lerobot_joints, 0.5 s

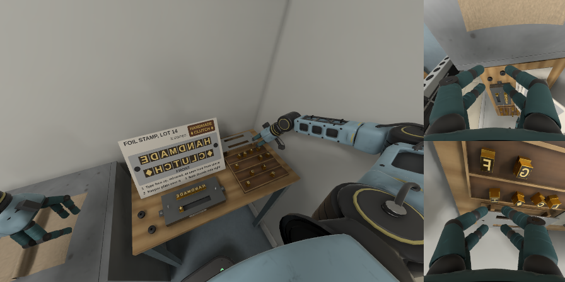R joints 82 92 -104 95 89 -40 -92, 475 -513 919, 47 4 -88, -9 100 0, 21, tips 19 -18 131, 19 19 131, -19 19 131, -19 -19 131. L joints 111 71 -115 111 -70 77 19, 421 263 1019, -8 -28 -96, 96 -27 0, 33, tips 19 25 131, 19 -24 131, -19 -24 131, -19 24 131. Torso joints 751. Base. Head -28 45. Camera 124 -40 1454, 62 -34 -71, -48 -88 0
{"right_j1.pos": 82.2, "right_j2.pos": 91.8, "right_j3.pos": -104.4, "right_j4.pos": 95.0, "right_j5.pos": 89.3, "right_j6.pos": -39.9, "right_j7.pos": -92.3, "right_grip.pos": 19, "right_thumb_x.pos": 18.7, "right_thumb_y.pos": -18.1, "right_thumb_z.pos": 130.8, "right_index_x.pos": 18.6, "right_index_y.pos": 19.1, "right_index_z.pos": 131.4, "right_middle_x.pos": -18.6, "right_middle_y.pos": 18.8, "right_middle_z.pos": 131.2, "right_ring_x.pos": -18.6, "right_ring_y.pos": -18.9, "right_ring_z.pos": 131.3, "left_j1.pos": 110.9, "left_j2.pos": 71.2, "left_j3.pos": -115.4, "left_j4.pos": 110.5, "left_j5.pos": -69.6, "left_j6.pos": 76.5, "left_j7.pos": 18.8, "left_grip.pos": 30, "left_thumb_x.pos": 18.6, "left_thumb_y.pos": 24.7, "left_thumb_z.pos": 131.3, "left_index_x.pos": 18.6, "left_index_y.pos": -24.5, "left_index_z.pos": 131.2, "left_middle_x.pos": -18.6, "left_middle_y.pos": -24.4, "left_middle_z.pos": 131.2, "left_ring_x.pos": -18.6, "left_ring_y.pos": 24.1, "left_ring_z.pos": 131.2, "t1.pos": 751.0, "forward.pos": 0.0, "left.pos": 0.0, "turn_left.pos": 0.0, "pan.pos": -28.5, "tilt.pos": 45.0}

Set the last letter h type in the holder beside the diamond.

{"right_j1.pos": 79.5, "right_j2.pos": 89.9, "right_j3.pos": -106.2, "right_j4.pos": 93.0, "right_j5.pos": 89.6, "right_j6.pos": -35.3, "right_j7.pos": -92.4, "right_grip.pos": 9, "right_thumb_x.pos": 18.7, "right_thumb_y.pos": -13.4, "right_thumb_z.pos": 131.1, "right_index_x.pos": 18.6, "right_index_y.pos": 12.3, "right_index_z.pos": 131.5, "right_middle_x.pos": -18.6, "right_middle_y.pos": 12.6, "right_middle_z.pos": 131.1, "right_ring_x.pos": -18.6, "right_ring_y.pos": -12.6, "right_ring_z.pos": 131.2, "left_j1.pos": 110.9, "left_j2.pos": 71.2, "left_j3.pos": -115.4, "left_j4.pos": 110.5, "left_j5.pos": -69.6, "left_j6.pos": 76.5, "left_j7.pos": 18.8, "left_grip.pos": 29, "left_thumb_x.pos": 18.6, "left_thumb_y.pos": 24.1, "left_thumb_z.pos": 130.9, "left_index_x.pos": 18.6, "left_index_y.pos": -24.0, "left_index_z.pos": 131.5, "left_middle_x.pos": -18.6, "left_middle_y.pos": -24.0, "left_middle_z.pos": 131.5, "left_ring_x.pos": -18.6, "left_ring_y.pos": 24.1, "left_ring_z.pos": 131.4, "t1.pos": 751.0, "forward.pos": 0.0, "left.pos": 0.0, "turn_left.pos": 0.0, "pan.pos": -28.5, "tilt.pos": 45.0}
